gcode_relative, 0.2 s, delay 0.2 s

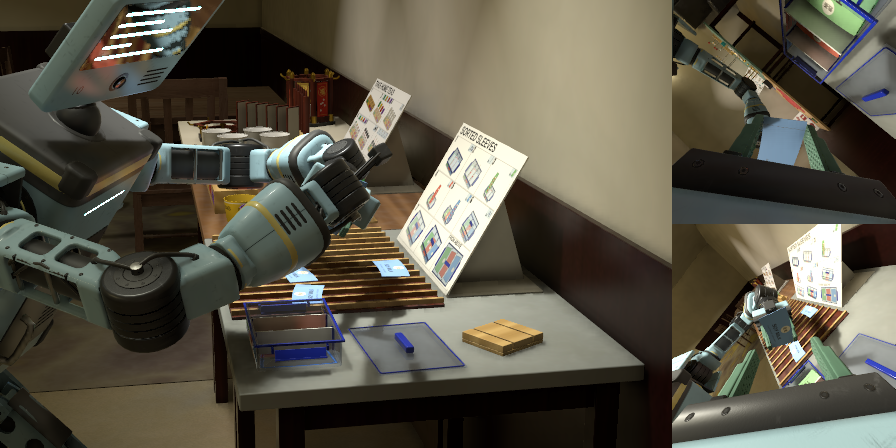R 562 22 256, -10 96 -27, 87 -5 -50, 72. L 516 143 193, -1 -96 -29, 86 14 -48, 56. Base. Camera 807 -1562 625, -16 96 -25, 99 16 0

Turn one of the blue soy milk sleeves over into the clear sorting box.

T1 G91 G1 X0.3 Y18.7 Z2.9 A2.4 B-0.7 C1.0 S72.3
T2 G91 G1 X0.0 Y0.0 Z0.0 A-0.1 B0.1 C0.0 S54.1
